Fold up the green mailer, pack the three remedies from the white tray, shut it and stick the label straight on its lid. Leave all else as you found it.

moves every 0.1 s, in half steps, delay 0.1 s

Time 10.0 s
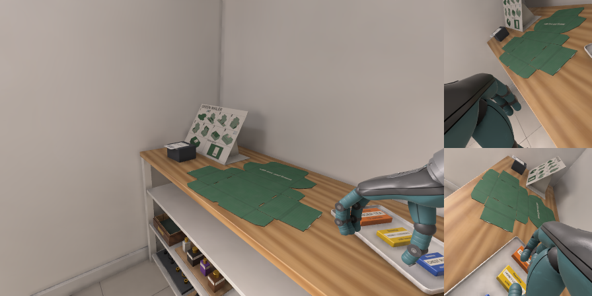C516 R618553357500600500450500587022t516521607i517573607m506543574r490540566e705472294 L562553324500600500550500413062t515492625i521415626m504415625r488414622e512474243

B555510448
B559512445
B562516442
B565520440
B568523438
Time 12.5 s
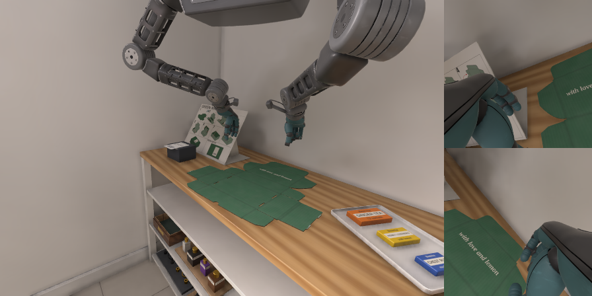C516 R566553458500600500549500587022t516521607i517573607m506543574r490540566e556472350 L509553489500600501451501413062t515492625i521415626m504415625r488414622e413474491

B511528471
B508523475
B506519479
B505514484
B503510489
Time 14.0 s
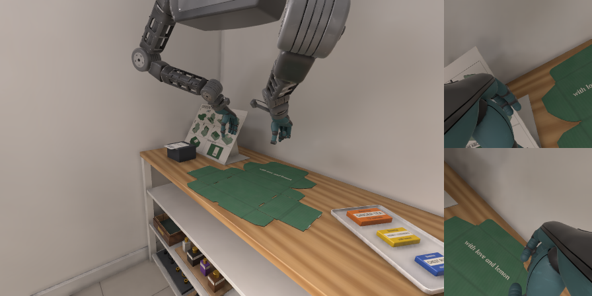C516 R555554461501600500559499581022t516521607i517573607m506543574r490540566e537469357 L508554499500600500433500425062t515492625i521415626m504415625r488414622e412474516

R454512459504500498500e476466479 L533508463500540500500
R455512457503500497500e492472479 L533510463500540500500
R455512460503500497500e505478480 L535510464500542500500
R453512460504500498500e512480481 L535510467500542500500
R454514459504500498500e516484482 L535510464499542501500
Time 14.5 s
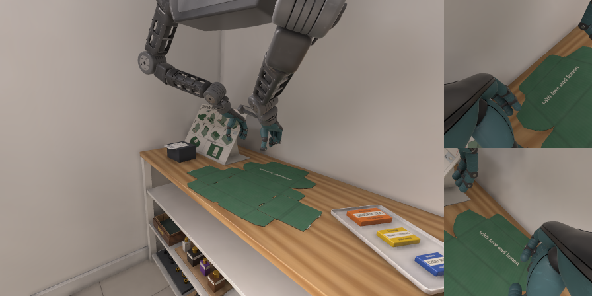C516 R544557451503600503558496581022t516521607i517573607m506543574r490540566e533462351 L517556490500600501411501454062t515492625i521415626m504415625r488414622e418477519

R454514459504498498500e520488483 L533510463499540501500
R454512459503498497500e526494486 L535508464500540500500
R454512459503500497500e531498490 L534508466500540500500
R454512461504500498500e532504494 L535510464500542500500
R455514460504500498500e532508497 L534510466499542501500
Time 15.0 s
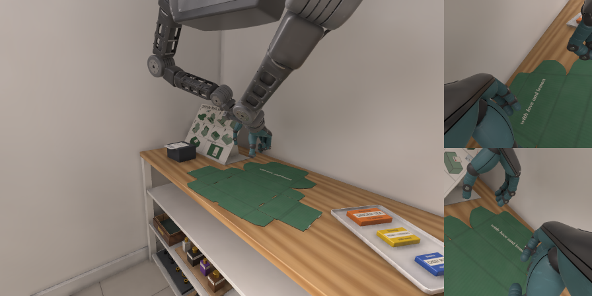C516 R532560440505600507557492582022t516521607i517573607m506543574r490540566e539459347 L525558481500600501401500487062t515492625i521415626m504415625r488414622e427479523

R455514460e533510500 L535510464499542501500
R454512459503500497500e529512504 L534508466497540500500
R454512459503498497500e524514506 L534510466500540500500
R453514460504498498500e520516507 L534510466500540500500
R455514460504498498500e506512508 L536508463500542500500
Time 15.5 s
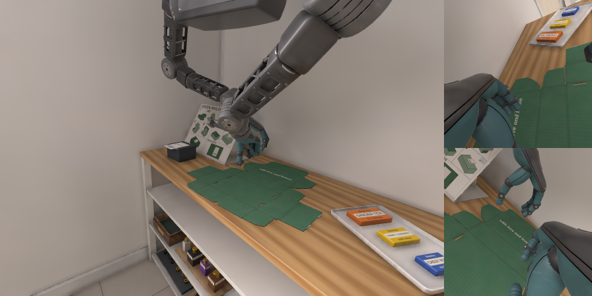C516 R521563430507599510557488581022t516521607i517573607m506543574r490540566e546462347 L534561473500600500403500523062t515492625i521415626m504415625r488414622e442480530

R455512460503500497500e492506506 L535510464499542501500
R453512460501500499500e482502505 L533510463499542501500
R453512460501500499500 L534510466499540501500
R454514459504500498500 L535508464500540500500
R457512461 L532508467500538500500
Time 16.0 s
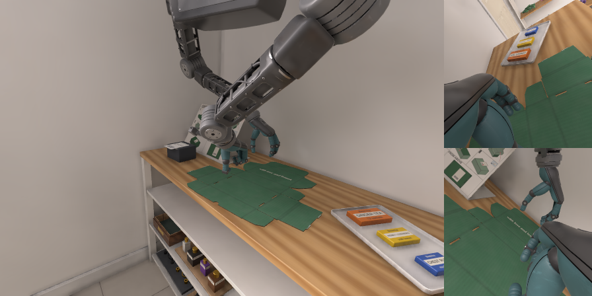C516 R510566420509599513556485581022t516521607i517573607m506543574r490540566e544464349 L542563463500600500417500556062t515492625i521415626m504415625r488414622e464477535

R473508476501500499500 L520506478500526500500
hold
hold
R500500500 L500498500
hold
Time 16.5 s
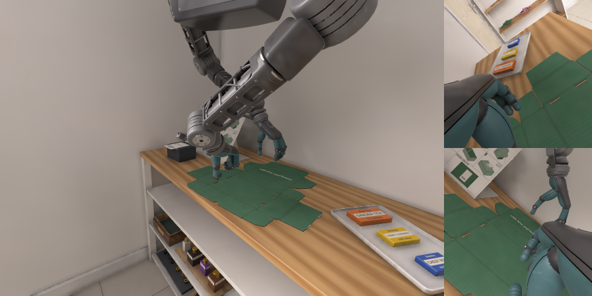C516 R504568415510598514556483581022t516521607i517573607m506543574r490540566e542464350 L546565459500600501429500570062t515492625i521415626m504415625r488414622e477473536

hold
R501530499 L500530497
R503558500500498500500 L498558496
R504576501 L497576494
R503574500 L498574496
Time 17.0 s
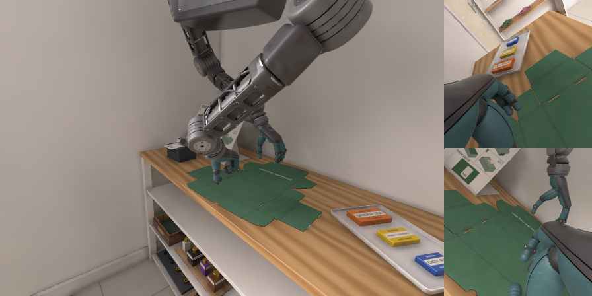C516 R504574415510598514556483581022t516521607i517573607m506543574r490540566e541467353 L547570458500600500429500570062t515492625i521415626m504415625r488414622e478475534

R504572498 L498572496
R504566498 L498566496
R503554500 L499556499
R500542500 L499542499
R499524499 L500524500
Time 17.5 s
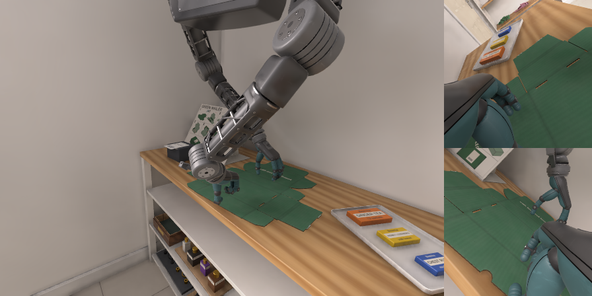C516 R505591415510598514555482582022t516521607i517573607m506543574r490540566e538477364 L546587457500600500429500570062t515492625i521415626m504415625r488414622e481481524

R500510500
hold
R500500500
hold
R500502500
R500508500
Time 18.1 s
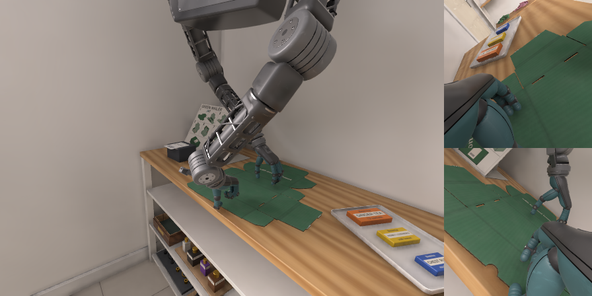C516 R505594415510599514555483582022t516521607i517573607m506543574r490540566e537478367 L546590457500600500429500570062t515492625i521415626m504415625r488414622e482481522

R499512501
R499512501
R499512501
R500512500
R499512501
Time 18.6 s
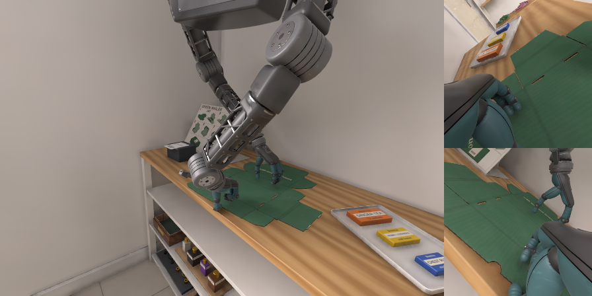C516 R505596415510599514555483582022t516521607i517573607m506543574r490540566e536480370 L546590457500600500429500570062t515492625i521415626m504415625r488414622e482481522

R499512501
R500500500
Rt501499501
hold
hold
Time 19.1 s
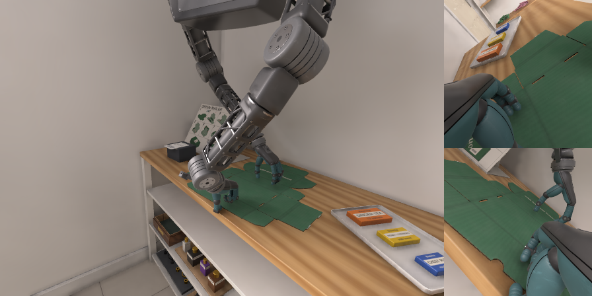C516 R505597415510599514555483582022t516522606i517573607m506543574r490540566e536480371 L546590457500600500429500570062t515492625i521415626m504415625r488414622e482481522

hold
Rt501499500
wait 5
L500504500
L501508501
L501512501
L501512501
L499512501
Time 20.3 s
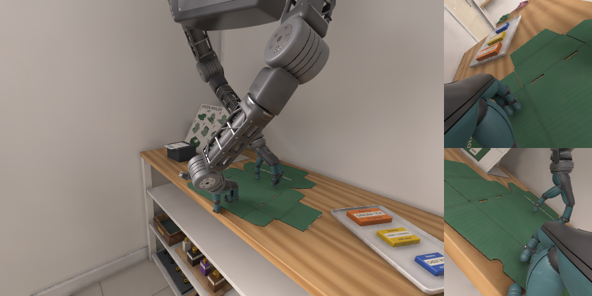C516 R505597415510599514555483582022t517521606i517573607m506543574r490540566e536480371 L546591458500600500429500570062t515492625i521415626m504415625r488414622e483482521

Rt500500501 L500510503
L500510503
L499500501i500499500
Lm500499500
hold
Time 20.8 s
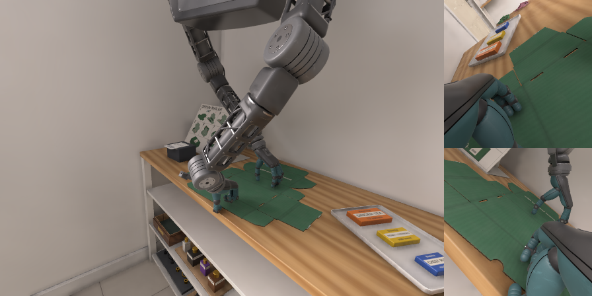C516 R505597415510599514555483582022t517521607i517573607m506543574r490540566e536480371 L546593458500600500429500570062t515492625i521415626m504415625r488414622e483482521

hold
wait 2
L500508500
Rt500500499 L501514501
hold
L497514503i500497500
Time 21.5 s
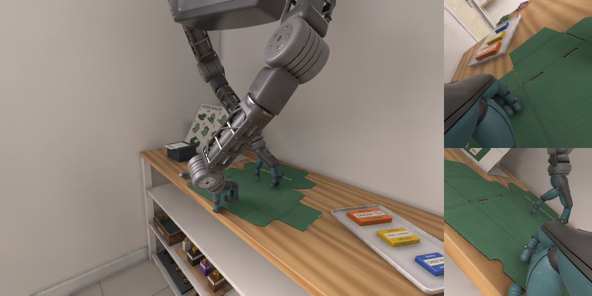C516 R505597415510599514555483582022t517521607i517573607m506543574r490540566e536480371 L547593458501600500429501570063t515493624i521417625m504415625r488414622e484482520

L497514503t499498500
Lt499497500i500496500
Rt500500501 Li500495500
R500500500 L497516503t499496500
R500500503 L497518503i500494500m499499501
R505502507 L497520503
R509502511 Lt499495500m499498501
R513502512 Li500493500
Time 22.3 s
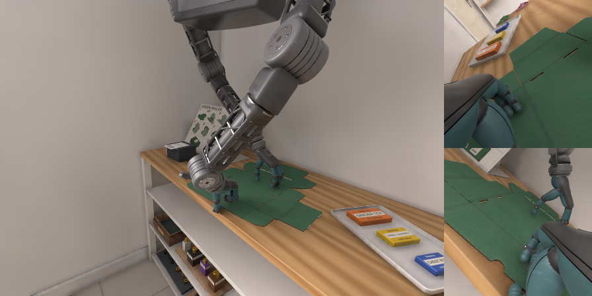C516 R505597416510599514555483582022t516521606i517573607m506543574r490540566e536480371 L547593457501600499429501570063t515494624i521417625m504415625r488414622e484482520

R513502512 Lt499494500i500492500
R513502509
Lt499493500i500491500m500497501
R512502508
Rt500502500 Li500490500
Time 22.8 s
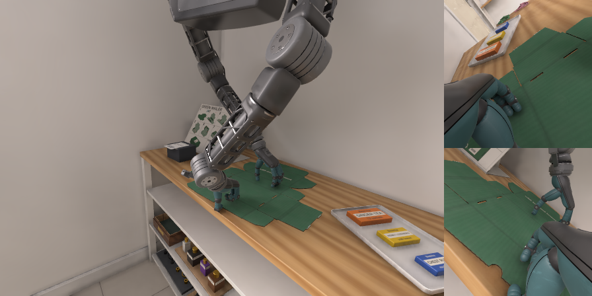C516 R506597417509599513555484582023t517520607i517573607m506543574r490540566e537480370 L547593457501600499429501570063t515494624i521417625m504415625r488414622e484482520

Lt499492501
Rt499503499 Li500490500m500498502
R510500509t499504499
R510496509 Lt499494500m500498501
R510486509 Lt500491500i500506501m500500501
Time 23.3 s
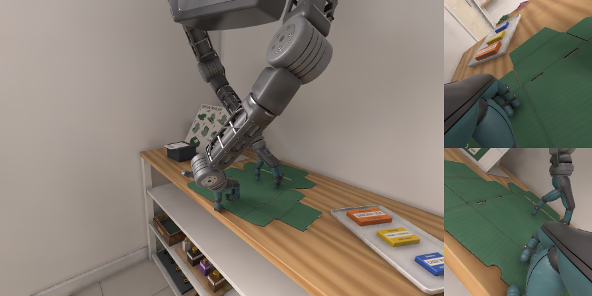C516 R506597417509599513555484582025t517519607i517573607m506543574r490540566e537480370 L547593457500600500428500570068t515495625i521407625m504416625r488414622e484482520

R510476509t499506498 Lt500484499i500511500m500502500
R513464509t498507497 Lt501477498i500515500m500504500
R515454511
R518436516t498508497 Lt501481499m500503500
R524420521t498508497 Lt501490500m500499500
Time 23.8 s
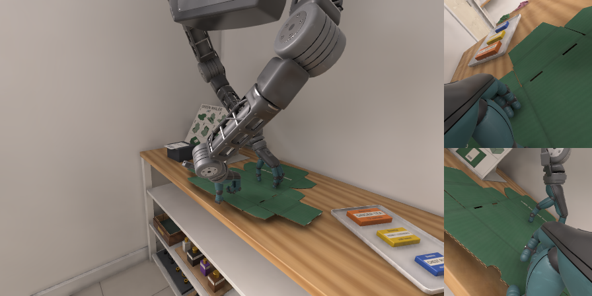C516 R507589418509599513555484582025t518518607i517573607m506543574r490540566e539477364 L547593457500600500428500570056t515487624i521412625m504419625r488414622e484482520

R531412528 Lt501497500i500507500
R536412532t498509497 Lt501500500i500505500m500497500
R540418539 Lt501501500i500504500
R546422544t498508497 Lt501502500i500502500m500498500
R551426548t498508498 Lt501502501m500498501
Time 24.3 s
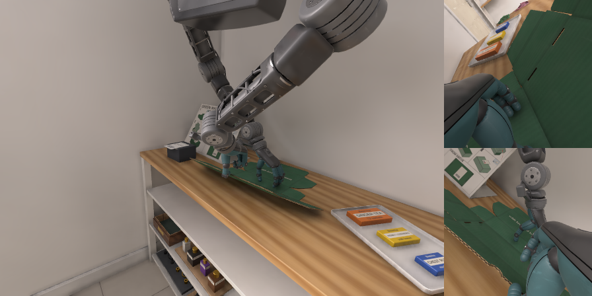C516 R512568423509599513555484582022t517521605i517573607m506543574r490540566e546466351 L547593457500600500428501570056t514487624i520415625m504417625r488414622e485482520

R555430552e544486483 Lt501503501
R557436556e546494490 Li501501501
R555446555t498505500
R540468539 Lt501504500
Rt499503502
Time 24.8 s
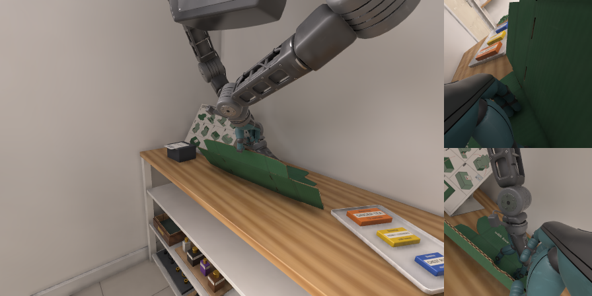C516 R523551435509599514555484582019t516525604i517573607m506543574r490540566e554462346 L548593457501600500428501570056t515487624i521415626m504416625r488414622e485482520

R509502505t499501502
Rt500500503 Li500499500
Rt500500503
R495518490504500496500t498494505i499505500 Lt500504501
R477538471510500492500
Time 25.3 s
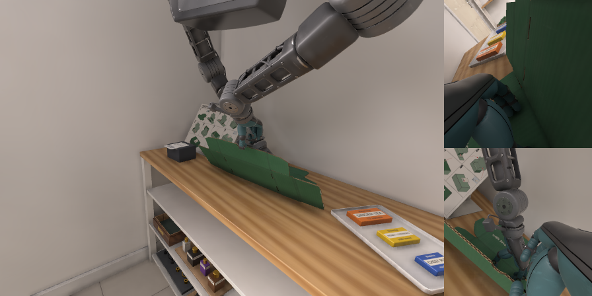C516 R524550436509599514555483582020t516524605i517573607m506543574r490540566e555461346 L548593457501600499428501570057t515487624i521415625m504416625r488414622e485482520

R464556457514500491500t497493504
R461564454516500488500t496494503
R464566457518500486500
R464564459519498485500t496499500
R464562459519492488500t500501498
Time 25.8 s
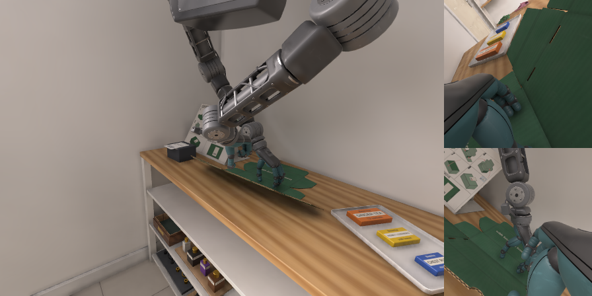C516 R515563426518595525554469578032t513514610i516577607m506543574r490540566e550466350 L548593457501600500429501570056t515487624i521415625m504416625r488414622e485482520

R460560458519484490500t503502497
R465560458519480490500
R468560458517478491500
R477560463512480492500
R493558472510488495500
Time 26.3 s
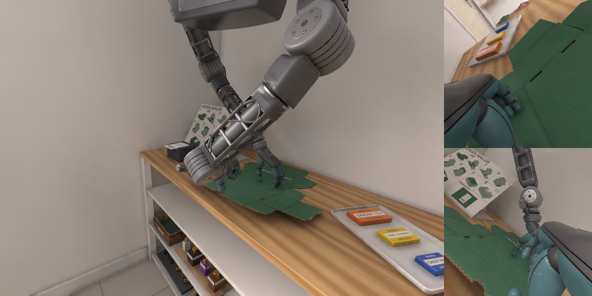C516 R507577416521587544539451578030t516516607i516577607m506543574r490540566e543476362 L548593457501600500429501570056t515487624i521415625m504416625r488414622e485482520

R506554481506496497500
R515548489
R523538499
R530522514496500502500
R534504522492500503500
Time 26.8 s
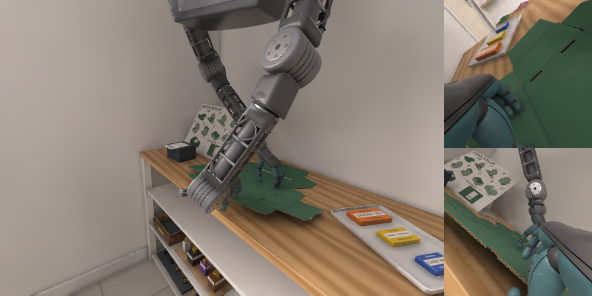C516 R510589413522585548535448578029t516516607i516577607m506543574r490540566e535483376 L548593457501600500429501570056t515487624i521415625m504416625r488414622e485482520

R532488524486500506500
R522484517485500508500
R511488512
hold
hold
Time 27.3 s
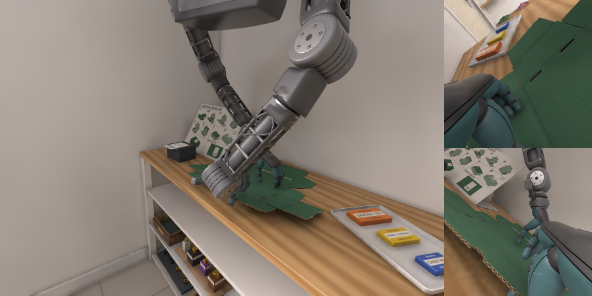C516 R515587418518590540537456582030t516516607i516577607m506543574r490540566e547480366 L548593457501600500429501570056t515487624i521415625m504416625r488414622e485482520

hold
hold
hold
R496500502
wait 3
Rt501503499i501497500 L488498511
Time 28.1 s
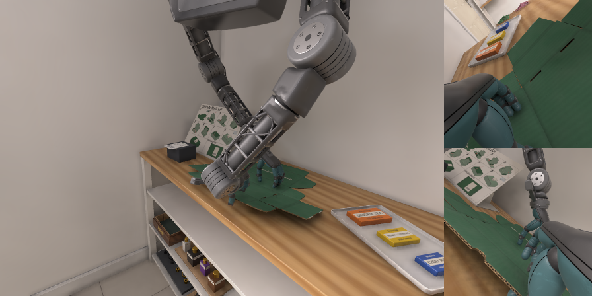C516 R515587418518590540537456582029t516516607i516577607m506543574r490540566e547480367 L548593457501600500429501570056t515487624i521415625m504416625r488414622e485482520

Rt500502500i500498500r500500499 L484476512
Rt501506499i501494498m500500498r500500497 L462458506501498501500
Rt500501500i500499500m500501500r501500500 L440452497t500501500
Rt500504499i500496499m500500499r500500499 L409464491t500501500
Rt500499500i500501501m500500501r500500501 L396474490
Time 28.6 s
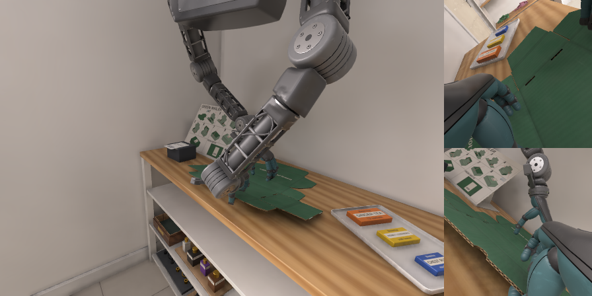C516 R515587418518590540537456582023t516520606i517573607m506544574r490540565e547480366 L538585458499600501428499569062t515491625i521414626m504415626r488414622e474482526

Rr500500501 L387482488
L389486486
R500502500 L397496488
L413510489
L444530493
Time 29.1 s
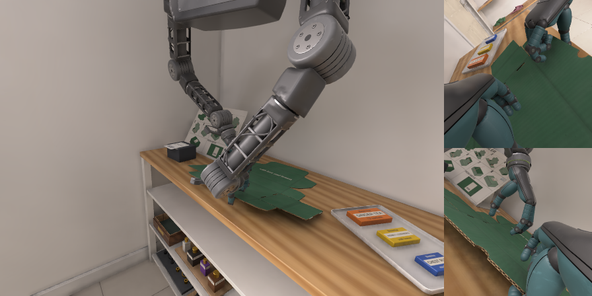C516 R515587418518590540537456582024t516520606i517574607m506544574r490540566e547480366 L512582455500600501428499569062t515492625i521414626m504415626r488414622e448482528

L476546497
L499544501
L503536500
L500532503
R500498500497498500500 L499534504
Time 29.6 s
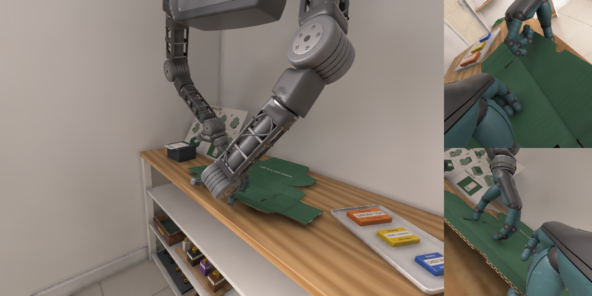C516 R515587418518590540537456582026t516518607i517574607m506544574r490540566e546480367 L507590454500600500428500569061t515492625i521416625m504415626r488414622e444484524

R504496504489500503500 L499538507i500498500
R509494508479500508500t500502498 L497536506
R511492512475500513500t500503498 L497528506i500498500
R511492512475500513500 Lm500498500
R508494510485500508500t500503498 Lm500497501
